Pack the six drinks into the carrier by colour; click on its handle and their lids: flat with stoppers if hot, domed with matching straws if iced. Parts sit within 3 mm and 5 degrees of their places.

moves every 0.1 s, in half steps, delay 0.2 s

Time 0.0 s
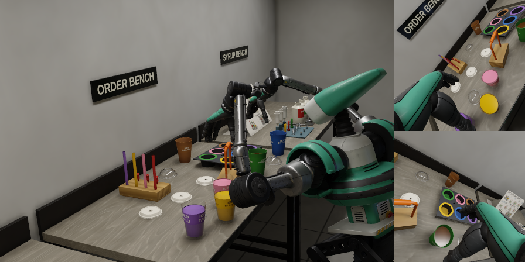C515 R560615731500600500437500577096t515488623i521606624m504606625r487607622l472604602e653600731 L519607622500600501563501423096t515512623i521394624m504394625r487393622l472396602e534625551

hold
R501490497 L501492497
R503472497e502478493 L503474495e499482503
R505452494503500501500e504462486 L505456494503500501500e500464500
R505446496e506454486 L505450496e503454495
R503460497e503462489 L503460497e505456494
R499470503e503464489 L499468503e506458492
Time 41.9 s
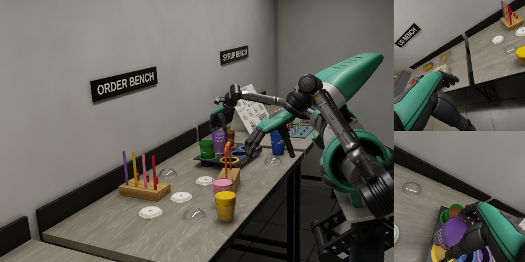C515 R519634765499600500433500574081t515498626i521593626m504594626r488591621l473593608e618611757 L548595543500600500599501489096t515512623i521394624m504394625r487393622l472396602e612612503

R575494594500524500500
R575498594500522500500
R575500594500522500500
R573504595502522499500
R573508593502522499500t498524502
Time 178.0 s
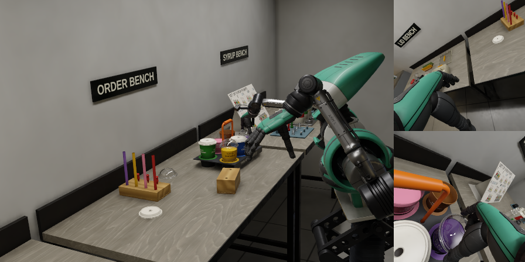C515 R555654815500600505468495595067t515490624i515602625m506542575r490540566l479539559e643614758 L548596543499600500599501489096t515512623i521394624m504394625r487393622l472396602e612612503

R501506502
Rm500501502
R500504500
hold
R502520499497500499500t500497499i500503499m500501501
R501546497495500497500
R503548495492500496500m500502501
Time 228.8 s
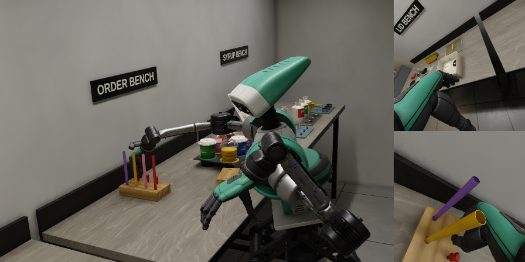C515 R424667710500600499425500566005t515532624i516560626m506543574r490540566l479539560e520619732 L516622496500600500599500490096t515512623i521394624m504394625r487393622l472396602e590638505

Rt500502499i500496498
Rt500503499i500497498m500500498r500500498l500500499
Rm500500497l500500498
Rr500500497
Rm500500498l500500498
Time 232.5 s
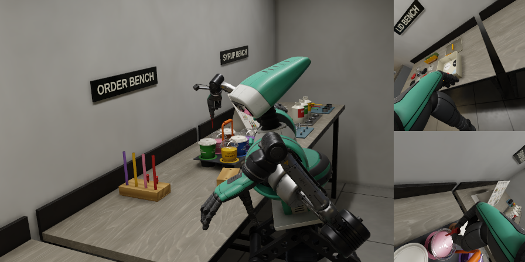C515 R514626812500600501489499599003t515533624i516557625m506544571r490540563l478540557e584614748 L516622496500600500599500490096t515512623i521394624m504394625r487393622l472396602e590638505

R570512577502518499500
R558520566502514499500
R539530544502508499500e508506498
R522536523502504499500e510508499
R509526508e508508500
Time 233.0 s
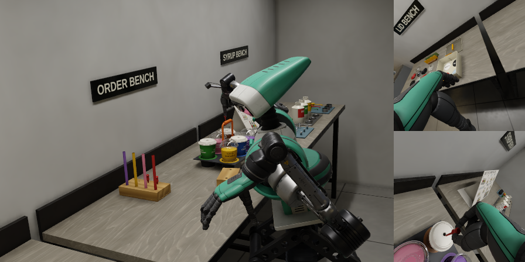C515 R529629829500600501501499600003t515533624i516557625m506544571r490540563l478540557e584614748 L516622496500600500599500490096t515512623i521394624m504394625r487393622l472396602e590638505

hold
hold
hold
hold
R494506500499500503500
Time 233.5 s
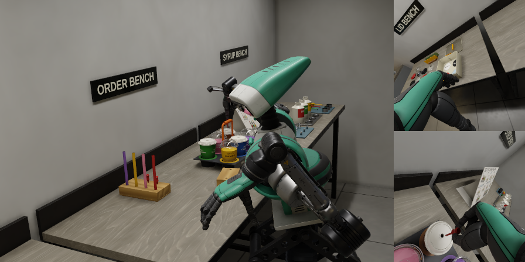C515 R531633831500600502502498600003t515533624i516557625m506544571r490540563l478540557e586615747 L516622496500600500599500490096t515512623i521394624m504394625r487393622l472396602e590638505

R489512499
R491516499
R496518499
R500522500
R502530499
R502536499
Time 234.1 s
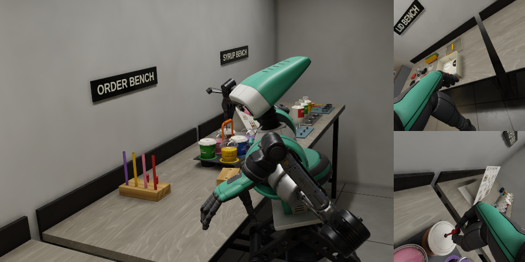C515 R529636831499600501502499600003t515533624i516557625m506544571r490540563l478540557e586615747 L516622496500600500599500490096t515512623i521394624m504394625r487393622l472396602e590638505

R500538500
R500534500
R502530499
R502522499
R500516500
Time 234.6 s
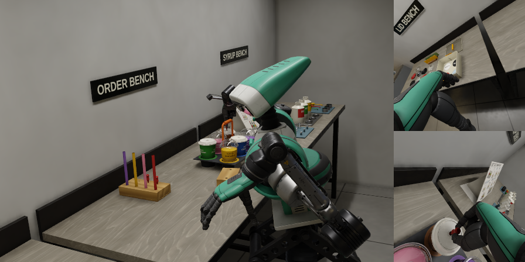C515 R530645831499600501502499600003t515533624i516557625m506544571r490540563l478540557e589616746 L516622496500600500599500490096t515512623i521394624m504394625r487393622l472396602e590638505

R500508500
hold
hold
R500500500
hold
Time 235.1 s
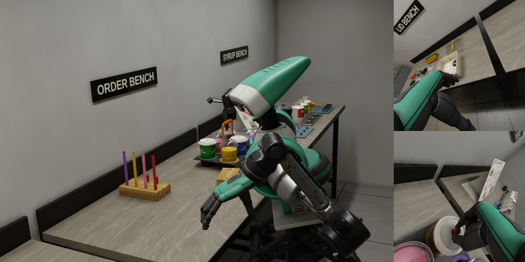C515 R530648831499600501502499600002t515533624i516557625m506544571r490540563l478540557e590616746 L516622496500600500599500490096t515512623i521394624m504394625r487393622l472396602e590638505

Rt500501500i500499500
Rt500501500i500501500
Rt500499500
Rt500498500i500502500
Rt500497500i500502500
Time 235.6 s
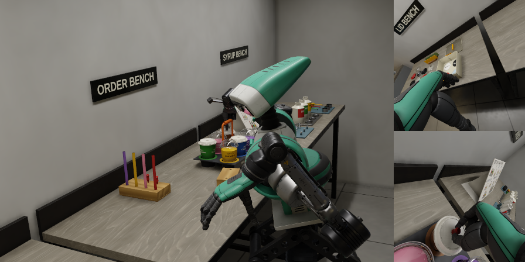C515 R530648831499600501502499600003t515533625i516558626m506544571r490540563l478540557e590616746 L516622496500600500599500490096t515512623i521394624m504394625r487393622l472396602e590638505

Rt500497500i499503500
Rt500492500i499510500m500500501r500500501l500500501
Rt500494500m500500502r500500502l500500502
hold
Rm500500502r500500502
Rl501500501
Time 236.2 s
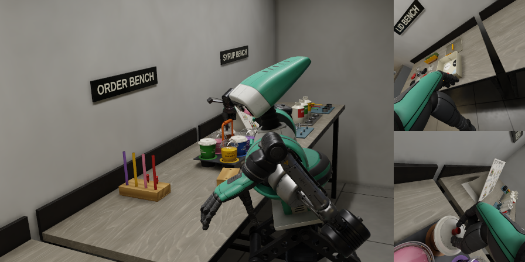C515 R530648831499600501502499600016t515525625i515567625m506544572r490540564l478539558e590616746 L516622496500600500599500490096t515512623i521394624m504394625r487393622l472396602e590638505

Rr500500501
R500488500
R500468500
R490452488500496500500
R473448467500488500500e496504501
R454456441500480500500
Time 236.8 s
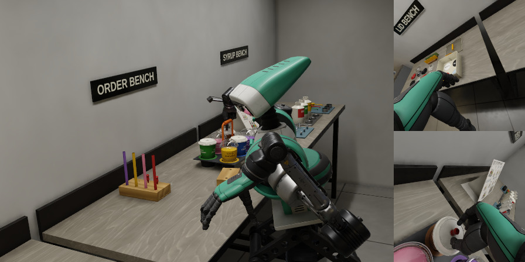C515 R530644831499600501502499600017t515524625i515569625m506544574r490540566l479539559e589615746 L516622496500600500599500490096t515512623i521394624m504394625r487393622l472396602e590638505

R440470422500474500500
R433484412500472500500
R429494407498470501500
R429500407498470501500e502504499
R427502405498470501500e494506502
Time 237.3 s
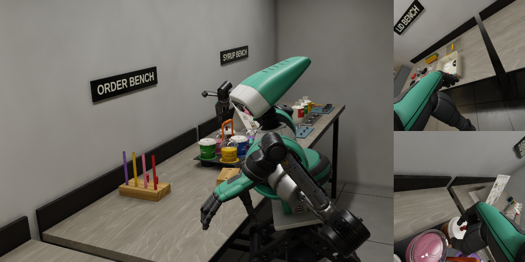C515 R518636816499600501485498599017t515524625i515569625m506544574r490540566l479539559e591616746 L516622496500600500599500490096t515512623i521394624m504394625r487393622l472396602e590638505

R427504405498470501500e489502504
R427504405497470499500e483496505
R429506407499470498500e479496507
R429508407500470500500e473498508
R428508409498470501500
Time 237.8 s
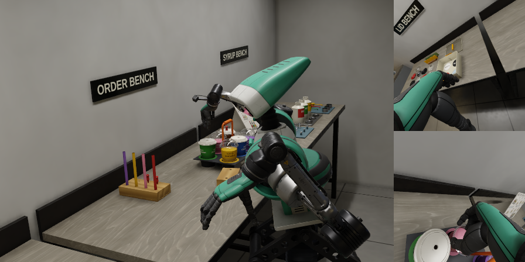C515 R501637792499600501460499592017t515524625i515569625m506544574r490540566l479539559e589616746 L516622496500600500599500490096t515512623i521394624m504394625r487393622l472396602e590638505

R428508409498470501500
R429510407498472501500
R429510407500472500500
R429510407500470500500
R429510407500470500500
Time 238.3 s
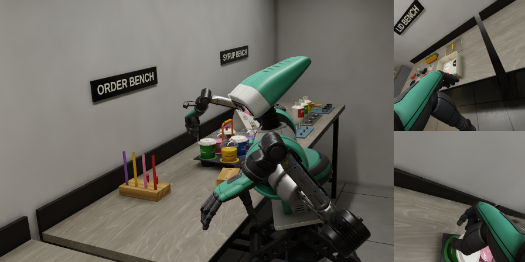C515 R481639766499600500436499577017t515524625i515569625m506544574r490540566l479539559e579614749 L516622496500600500599500490096t515512623i521394624m504394625r487393622l472396602e590638505

R429510407498470501500
R428512409498470501500
R428512409498470501500
R430514409500470500500
R430516409501470502500
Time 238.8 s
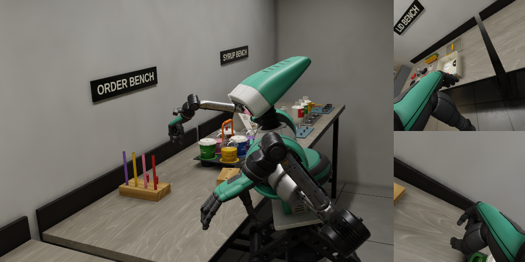C515 R465642745500600500420500560017t515524625i515569625m506544574r490540566l479539559e567613749 L516622496500600500599500490096t515512623i521394624m504394625r487393622l472396602e590638505

R430518409501472502500e427492487
R430522409500472500500
R430522409500470500500
R436530415500472500500
R443536425499474503500
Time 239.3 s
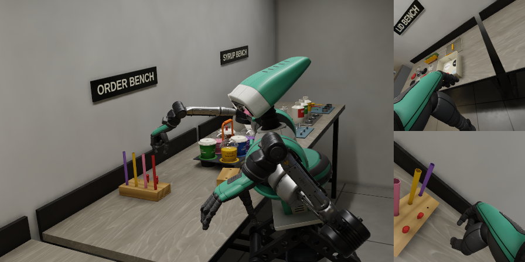C515 R447646722500600500408500538017t515524625i515569625m506544574r490540566l479539559e548611747 L516622496500600500599500490096t515512623i521394624m504394625r487393622l472396602e590638505

R458542444499480503500
R475546466
R490538486
R497522497500500500500
hold
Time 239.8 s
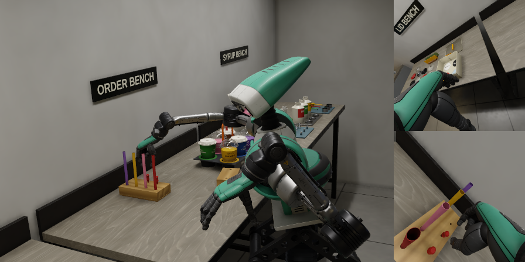C515 R435656705500600500402500519017t515524625i515569625m506544574r490540566l479539559e534613741 L516622496500600500599500490096t515512623i521394624m504394625r487393622l472396602e590638505

hold
hold
hold
R504510501
R508522500
R508532500
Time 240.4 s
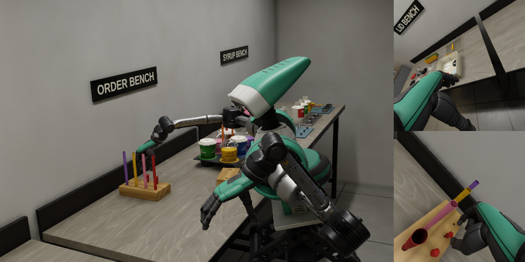C515 R434659705500600500402500519017t515524625i515569625m506544574r490540566l479539559e534614741 L516622496500600500599500490096t515512623i521394624m504394625r487393622l472396602e590638505

R504532499
R500530500
R500524500
R500514500
hold
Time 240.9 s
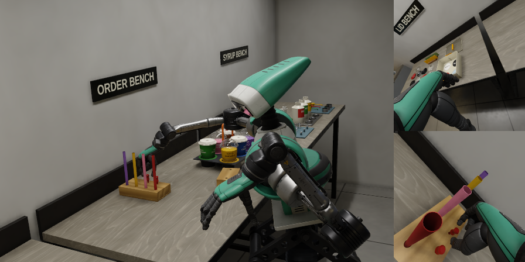C515 R435667705500600500402500520017t515524625i515569625m506544574r490540566l479539559e535617742 L516622496500600500599500490096t515512623i521394624m504394625r487393622l472396602e590638505

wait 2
Rt500506500i500495500
hold
Rt500506500i500495500
Rt500505500i500494500
Rt500505500i500495500
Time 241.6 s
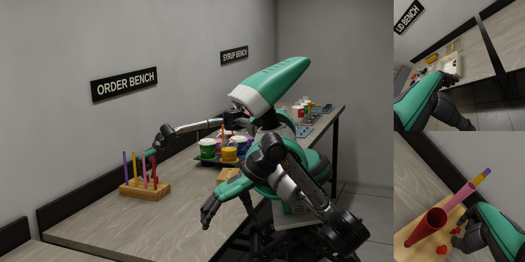C515 R435667705500600500402500519011t515529625i515565626m506544574r490540566l479539559e535617742 L516622496500600500599500490096t515512623i521394624m504394625r487393622l472396602e590638505

Rt500505500i500494500
Rt500505500i501494500
Rt500505500i501494500
Rt501503499i501496499
Rm500500498r500500498l500500499
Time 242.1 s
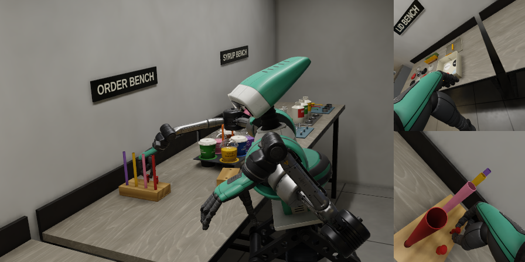C515 R435667705500600500402500519002t515534625i516559626m506544574r490540566l479539559e535617742 L516622496500600500599500490096t515512623i521394624m504394625r487393622l472396602e590638505

Rl500500498
Rt500503499m500500497
Ri500498499r500501498l500500498
hold
hold
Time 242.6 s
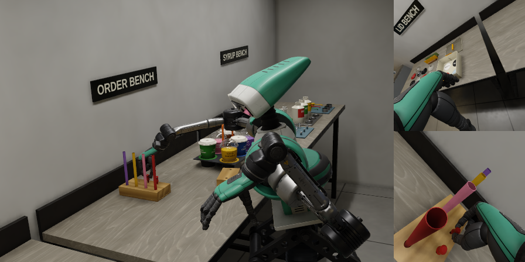C515 R435667705500600500402500519002t515534625i516558626m506544571r490540564l479540557e535617742 L516622496500600500599500490096t515512623i521394624m504394625r487393622l472396602e590638505

R500482500
R500460500
R503436501e503476501
R508426506500504500500
R530426522500516500500
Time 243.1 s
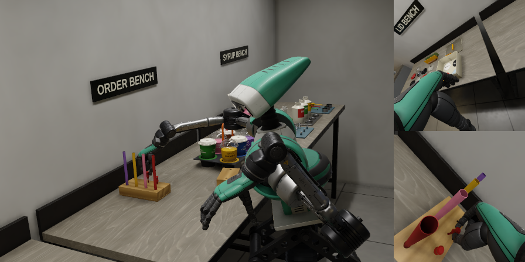C515 R435662705500600500402500519002t515534625i516559626m507544571r490541563l479540556e535616742 L516622496500600500599500490096t515512623i521394624m504394625r487393622l472396602e590638505

R553434542500530500500
R572446557500538500500
R580456563500540500500
R585466566499540498500
R584468568499540498500
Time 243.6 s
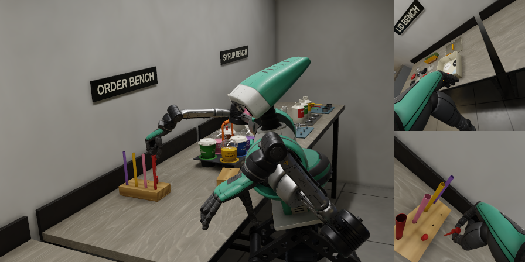C515 R448645715499600500409499542002t515534625i516559626m507544571r490541563l479540556e546611746 L516622496500600500599500490096t515512623i521394624m504394625r487393622l472396602e590638505

R586472568499538498500
R586474568501538497500
R586474568501540497500
R586476568499540498500
R586478568500540500500
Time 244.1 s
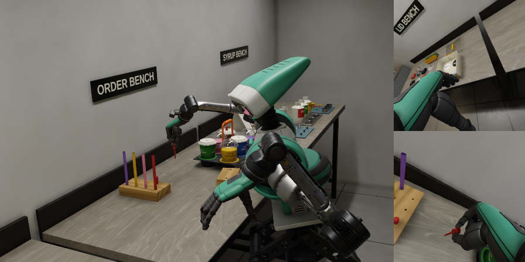C515 R467639730499600500426500567002t515534625i516559626m507544571r490541563l479540556e560612749 L516622496500600500599500490096t515512623i521394624m504394625r487393622l472396602e590638505

R586480570500540500500
R586478570501540497500
R588480569501540497500
R586480568499540498500e552514492
R586480570499540498500e549516489
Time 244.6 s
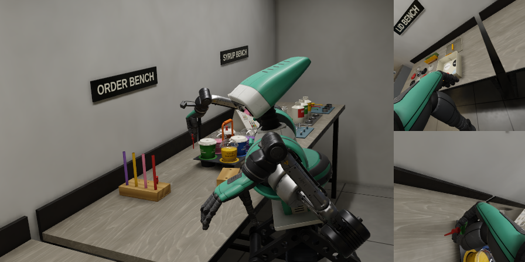C515 R491633749499600500456500590002t515534625i516559626m507544571r490541563l479540556e580614748 L516622496500600500599500490096t515512623i521394624m504394625r487393622l472396602e590638505

R586482570500540500500e548516487
R588484569502540499500e552508484
R586484568501540497500e555494483
R586486570499538498500e554478479
R586488570499538498500e557470476
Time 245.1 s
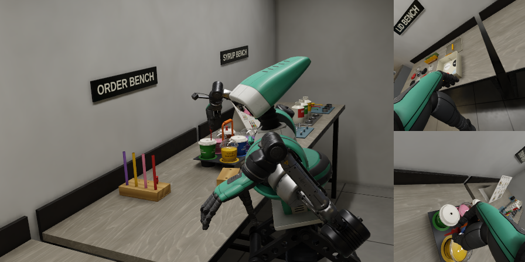C515 R511629764499600500486500599002t515534625i516559626m507544571r490541563l479540556e591617746 L516622496500600500599500490096t515512623i521394624m504394625r487393622l472396602e590638505

R588490569502540499500t501503499e558458470
R588492567502540499500e554450466
R585496564502538499500e548444464
R575502559500534500500e540444467
R564514551500530500500e528450470
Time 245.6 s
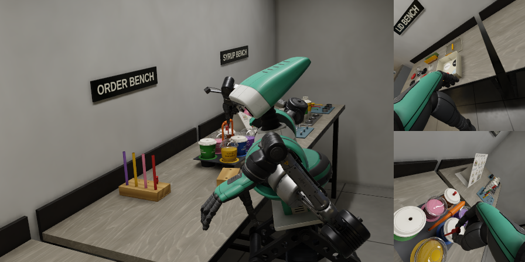C515 R534626783500600500523500597002t515534624i516559626m507544571r490541563l479540556e607606737 L516622496500600500599500490096t515512623i521394624m504394625r487393622l472396602e590638505

R544528534500518500500e519472480
R522536518502508499500e513492488
R506524506e508498493
R503510501
hold
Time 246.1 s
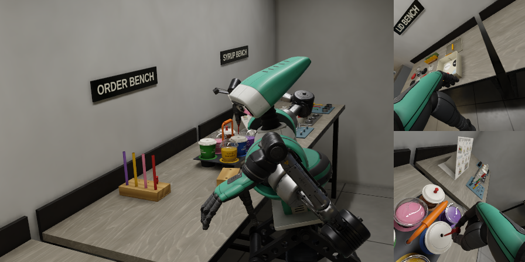C515 R544632791500600501536500593002t515534624i516559626m507544571r490541563l479540556e612600733 L516622496500600500599500490096t515512623i521394624m504394625r487393622l472396602e590638505

hold
hold
R494506502501500497500
R492512500503500495500
R492516500503500495500
R498518501
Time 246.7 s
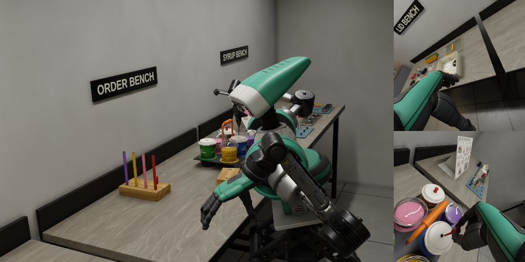C515 R544633791501600501536499593002t515534624i516559626m507544571r490541563l479540556e612599733 L516622496500600500599500490096t515512623i521394624m504394625r487393622l472396602e590638505

R500524500
R500532500
R500538500
R500538500
R502536499e502508499
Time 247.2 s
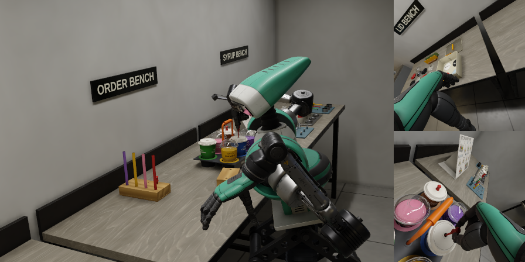C515 R543640791502600502536497593002t515534624i516559626m507544571r490541563l479540556e612599733 L516622496500600500599500490096t515512623i521394624m504394625r487393622l472396602e590638505

R502530499
R500524500
R501516502
R500510500
hold
